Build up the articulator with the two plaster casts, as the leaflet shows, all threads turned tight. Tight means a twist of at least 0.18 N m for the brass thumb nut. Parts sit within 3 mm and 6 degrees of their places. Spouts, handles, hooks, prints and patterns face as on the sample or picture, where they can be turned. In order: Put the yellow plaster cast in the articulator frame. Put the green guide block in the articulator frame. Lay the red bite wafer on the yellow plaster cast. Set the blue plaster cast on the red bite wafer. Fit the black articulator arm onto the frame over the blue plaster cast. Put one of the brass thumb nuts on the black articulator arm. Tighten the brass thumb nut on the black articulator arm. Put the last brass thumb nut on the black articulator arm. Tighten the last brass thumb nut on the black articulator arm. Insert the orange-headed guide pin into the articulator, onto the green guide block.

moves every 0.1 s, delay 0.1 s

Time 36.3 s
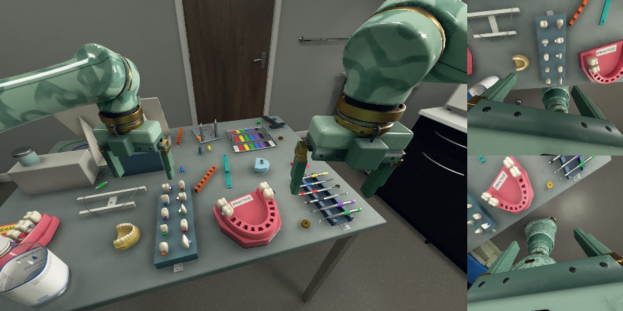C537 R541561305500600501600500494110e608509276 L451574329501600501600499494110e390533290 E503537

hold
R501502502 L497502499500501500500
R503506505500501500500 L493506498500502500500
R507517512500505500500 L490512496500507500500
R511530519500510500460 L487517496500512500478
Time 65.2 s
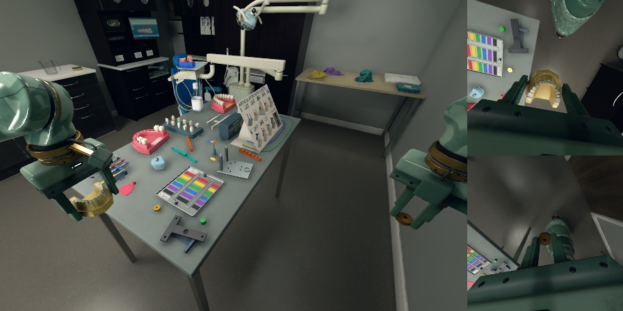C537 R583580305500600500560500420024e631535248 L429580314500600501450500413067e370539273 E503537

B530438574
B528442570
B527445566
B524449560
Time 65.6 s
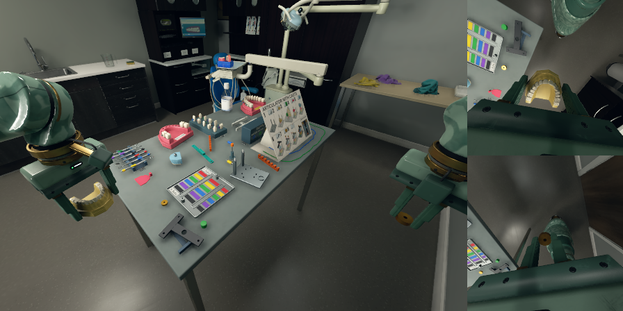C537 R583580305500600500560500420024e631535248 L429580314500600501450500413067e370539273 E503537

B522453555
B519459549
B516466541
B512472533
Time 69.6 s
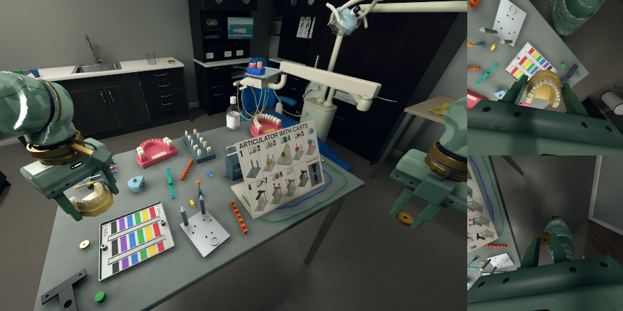C537 R583580305500600500560500420024e634535253 L429580314500600500450500413067e372539271 E503537

L510507506500501500500
L519518512500503500500
L528528517500505500500
L532534520500506500500
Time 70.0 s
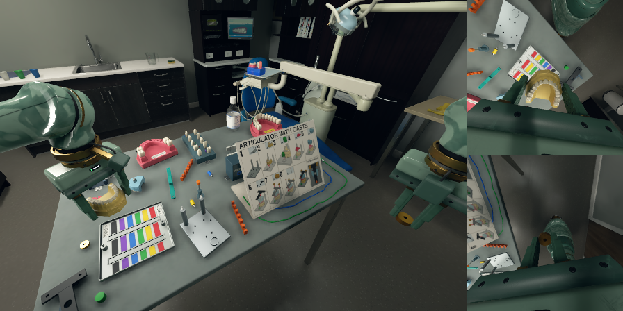C537 R583580305500600500560500420024e634535253 L435586318500600500448500415067e375541276 E503537

L534536520501506500500
L535538521501506500500
L534538521501507499500
L534538521501507499500
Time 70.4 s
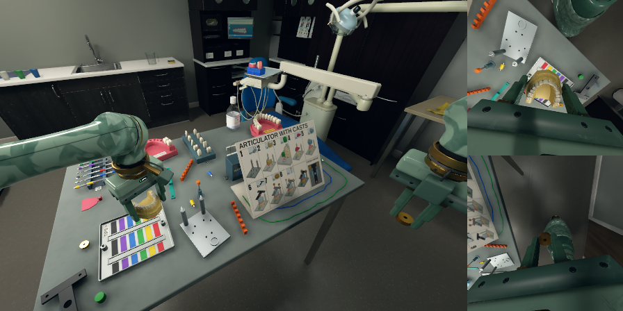C537 R583580305500600500560500420024e634535253 L449602327499600500440499420067e386550288 E503537

L534538520501507500500
L533539520501506500500
L532540520501506500500
L530542518501507499500
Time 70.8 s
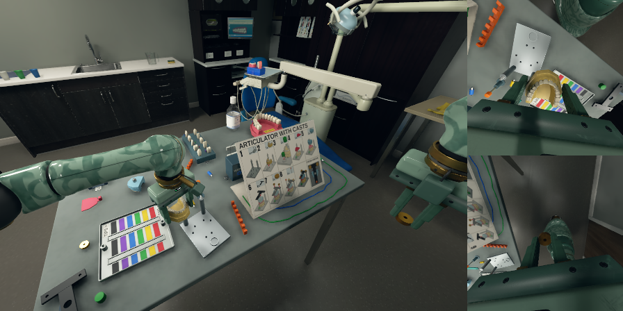C537 R583580305500600500560500420024e634535253 L464618336500600500433499426067e400561297 E503537

L527544517501507499500
L522545513501506500500
L516544509501505500500
L508536505501504500500
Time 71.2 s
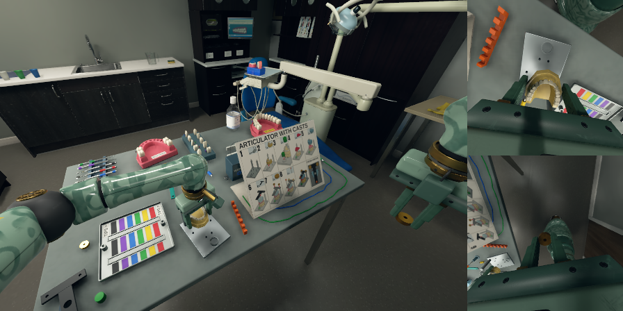C537 R583580305500600500560500420024e634535252 L474637342500600499426499433067e415572300 E503537

L502525501
L499513500
hold
hold
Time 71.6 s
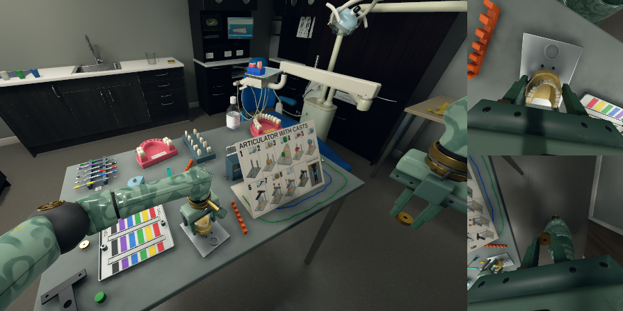C537 R583580305500600500560500420024e634535253 L476647343500600500424500435067e420578299 E503537

hold
L500500499
L501503500500499499500
L501504500
L500504500500499500500
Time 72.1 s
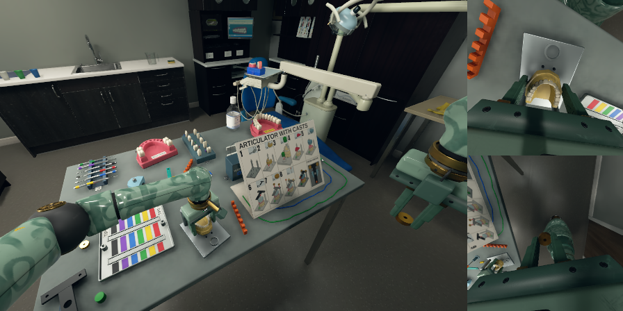C537 R583580305500600500560500420024e634535253 L476648343500600500425500434067e420579299 E503537

L500503500
L500503499
L500503499
L500504500
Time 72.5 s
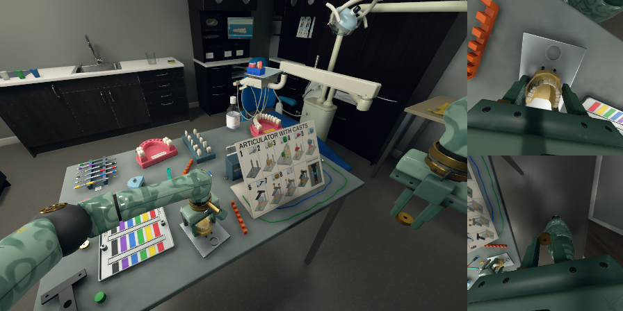C537 R583580305500600500560500420024e634535253 L476649343500600500425500434067e421580298 E503537

L500503500
hold
hold
L500501499500500500510
L500500500500500500509
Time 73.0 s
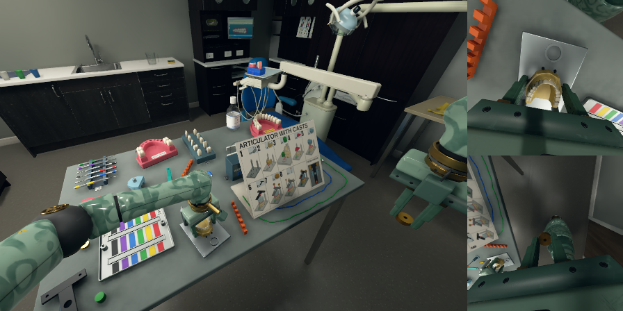C537 R583580305500600500560500420024e634535253 L476650343500600500425500434067e421580298 E503537

hold
L500499500
hold
hold
L500491499
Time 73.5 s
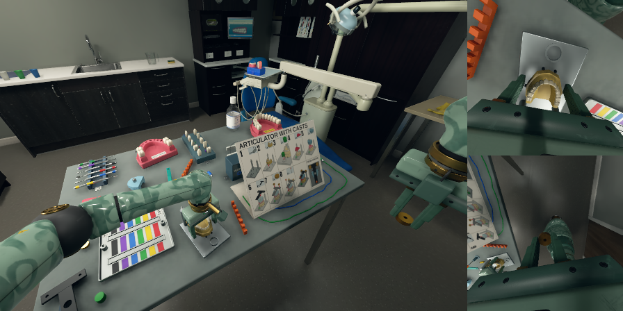C537 R583580305500600500560500420024e634535253 L476651343500600500425500434076e421580298 E503537

L500480500
L500466500
L498458498
L486462489
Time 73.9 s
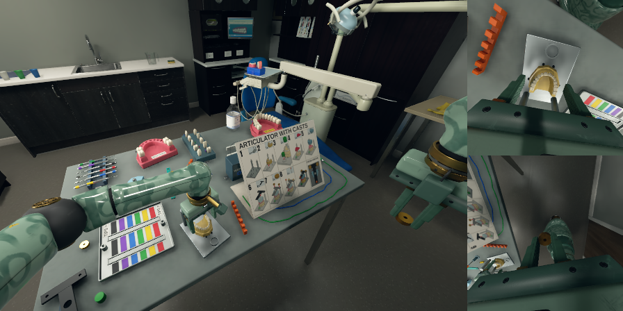C537 R583580305500600500560500420024e634535253 L476640343500600501425501434076e419577299 E503537

L473473479499500500466
L462486471
L458495467
L457501465
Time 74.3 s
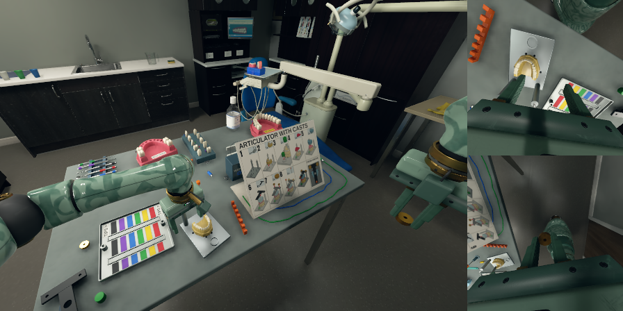C537 R583580305500600500560500420024e634535253 L464631334500600501425501434076e405570296 E503537

L456503465
L457505466499501500500
L457506465
L457506465
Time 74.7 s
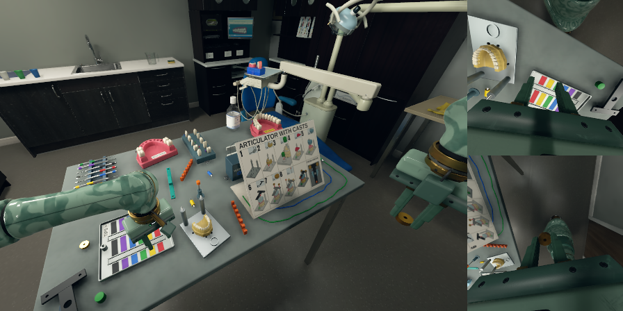C537 R583580305500600500560500420024e634535252 L445632320501600501425501434042e386568283 E503537

L457506465499500501500
L457507466
L458508467
L459509468
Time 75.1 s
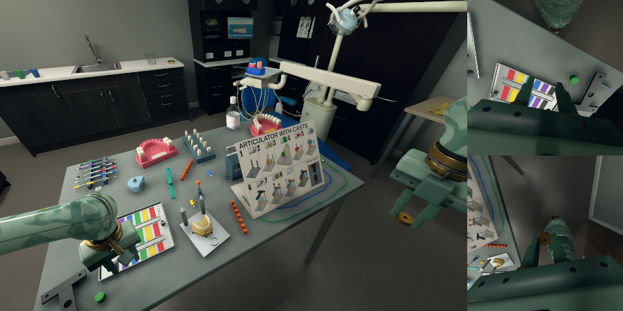C537 R583580305500600500560500420024e634535253 L427635306500600500425500434042e372563265 E503537

L463511471
L473512478499501500500
L484512486
L492508494
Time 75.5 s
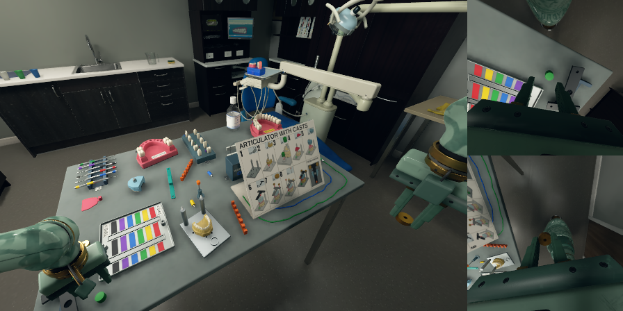C537 R583580305500600500560500420024e634535253 L413640295500600500424500435042e365555251 E503537

hold
hold
hold
L499506500
L498513500
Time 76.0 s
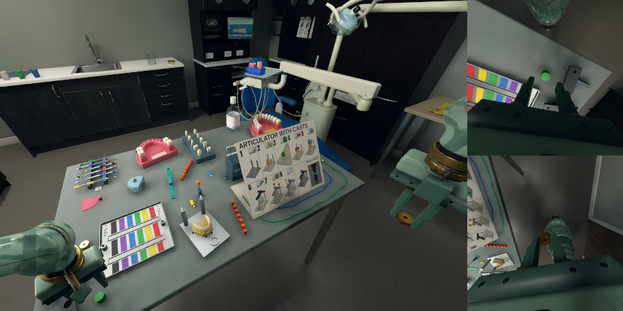C537 R583580305500600500560500420024e634535253 L412641294500600499424500435042e365554250 E503537

L498518499
L499520500501500500500
L500518499
L500513499
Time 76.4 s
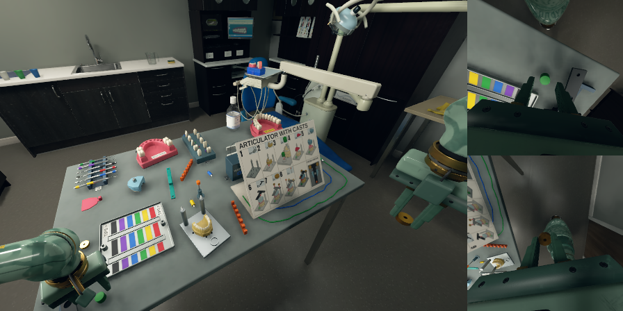C537 R583580305500600500560500420024e634535253 L412649294500600500424500435042e366557251 E503537

L500507500
hold
hold
L500499499500500500473
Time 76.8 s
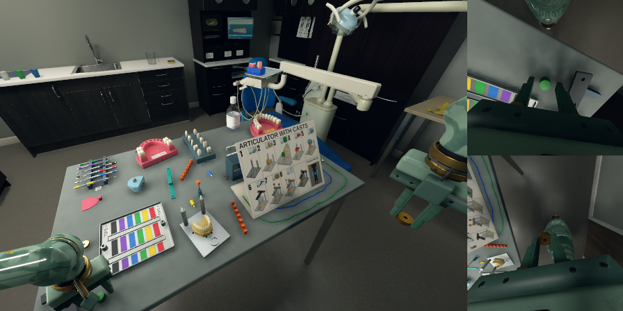C537 R583580305500600500560500420024e634535253 L412652294500600500424500435042e366559252 E503537

hold
L500500500
hold
hold
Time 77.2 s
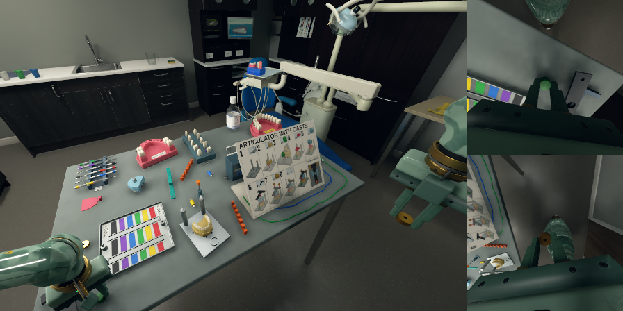C537 R583580305500600500560500420024e634535253 L412652294500600500424500435021e366559252 E503537

hold
L500491500
L501481500
L506470503500499500500
L514465507
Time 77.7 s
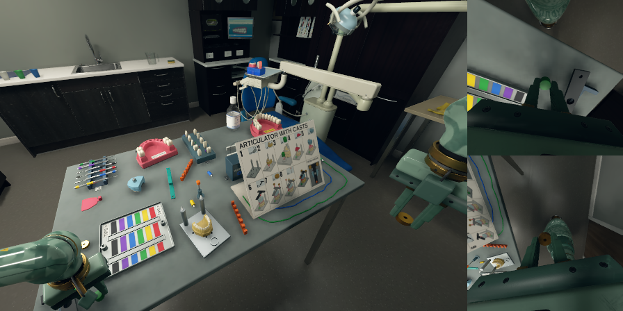C537 R583580305500600500560500420024e634535253 L412648294500600500424500435021e366557251 E503537

L528473515500498500500
L542485522500496500500
L548492526500495500500
L549496526500495500500e527524544
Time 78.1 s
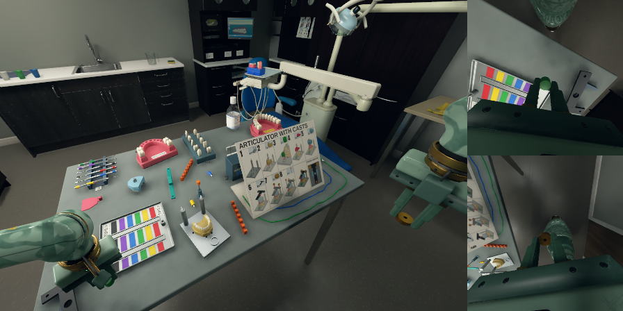C537 R583580305500600500560500420024e634535253 L423637300500600500427500432021e368560258 E503537

L548498525500495500500e531519544
L549498525501495500500
L549499525501495500500
L548500525501495500500
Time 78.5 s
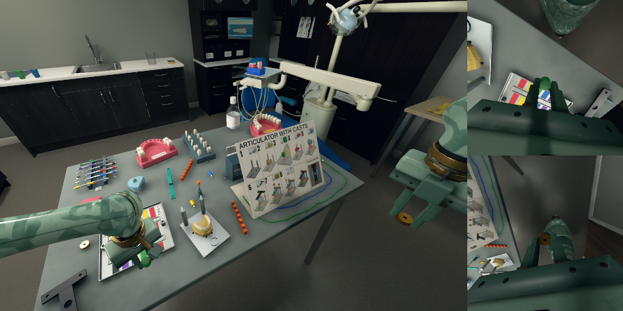C537 R583580305500600500560500420024e634535253 L444636311500600500432500427021e381569276 E503537

L548500525500495500500
L549501526500495499500
L548502525501495499500
L547504525501495500500
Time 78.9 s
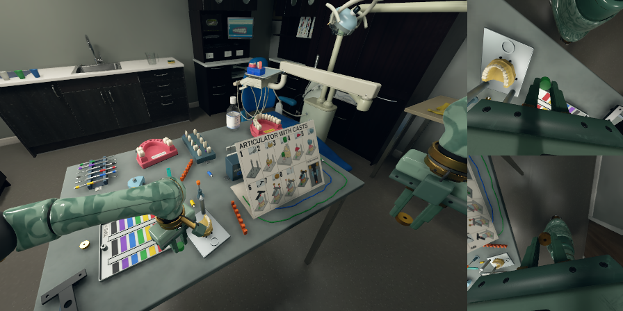C537 R583580305500600500560500420024e634535253 L465636322500600499438499422021e399574291 E503537

L542510522501495500500
L536516519501496499500
L522520511
L507519503
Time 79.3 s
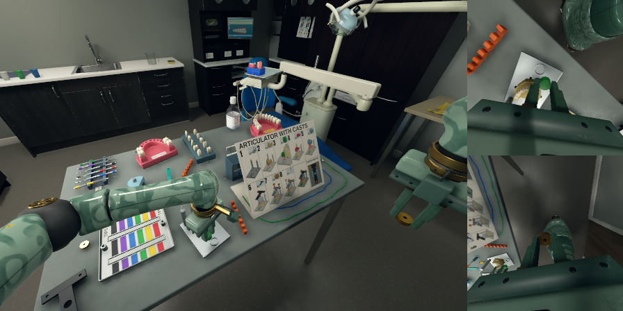C537 R583580305500600500560500420024e634535253 L483641331499600499443499418021e419577299 E503537

L499513500
hold
hold
hold
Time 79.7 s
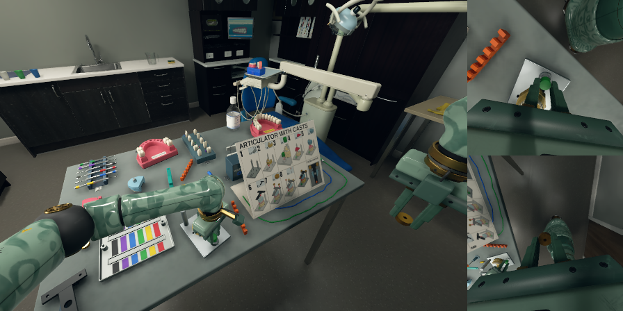C537 R583580305500600500560500420024e634536253 L485646332500600500444500417021e422580298 E503537

hold
L500502499
L500503499
L501504499
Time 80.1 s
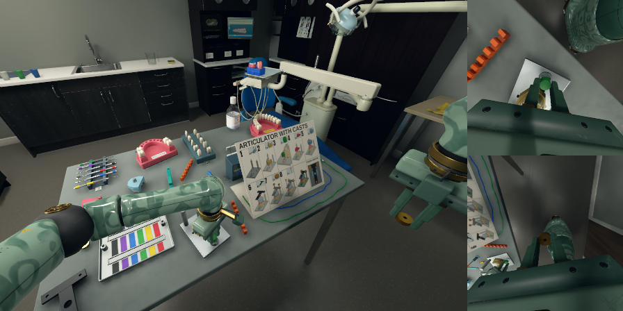C537 R583580305500600500560500420024e634536253 L485646332500600500444500417021e422580298 E503537

L501503499
L501502499
L500502499
L500502499
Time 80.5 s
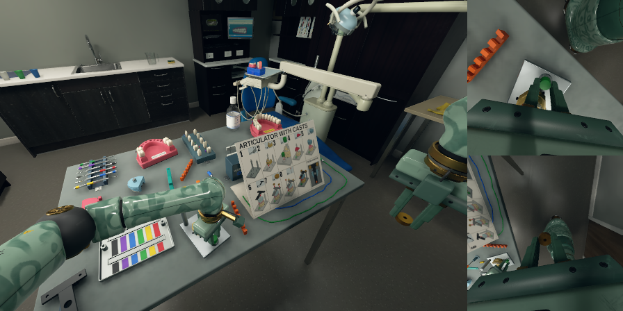C537 R583580305500600500560500420024e634536253 L486648332500600500444500417021e422581298 E503537

L500502500
L500503500
L500504500
hold
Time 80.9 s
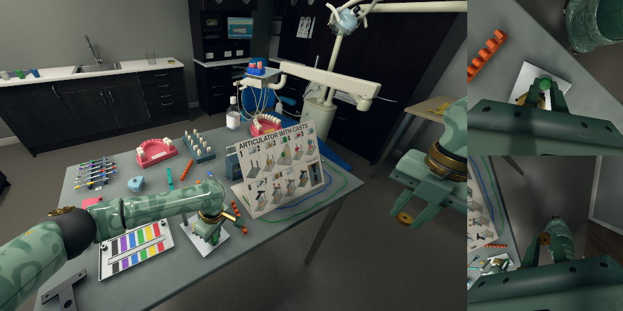C537 R583580305500600500560500420024e634536253 L486649332500600500443500418021e423582298 E503537

hold
hold
L500501500500500500510
L500500500500500500509
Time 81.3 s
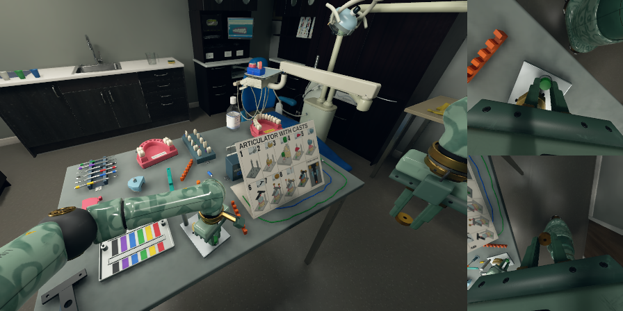C537 R583580305500600500560500420024e634536253 L486649332500600500443500417023e423582298 E503537

hold
L499499499
hold
hold
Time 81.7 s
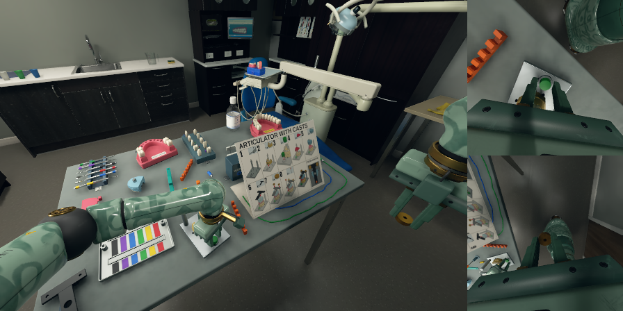C537 R583580305500600500560500420024e634536253 L486649332500600500443500418030e423582298 E503537

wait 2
E504508
E516531
E531560
E541581
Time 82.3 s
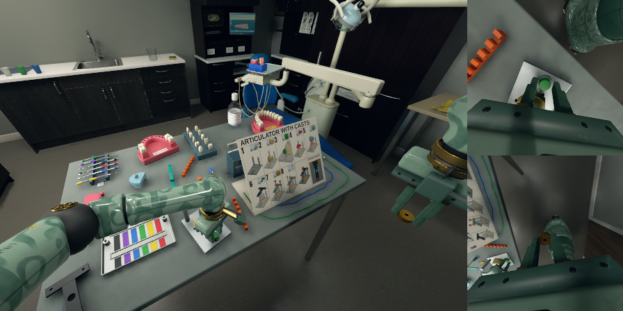C539 R585580304500600500558500419024e634535250 L487648333500600500442500419030e424581299 E504539

E541581
E529558
hold
hold
